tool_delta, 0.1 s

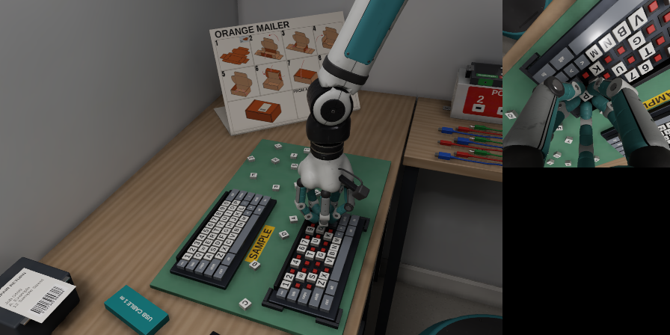R 121 577 686, 1 100 0, -91 1 41, 17, tips 0 -16 146, 15 -5 146, 10 13 146, -10 14 147, -16 -5 146. Camera 625, -2 55 83, 100 4 0

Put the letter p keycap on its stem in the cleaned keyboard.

R500500505500500503498t500501499i500500499m500499500r500499500l500500500
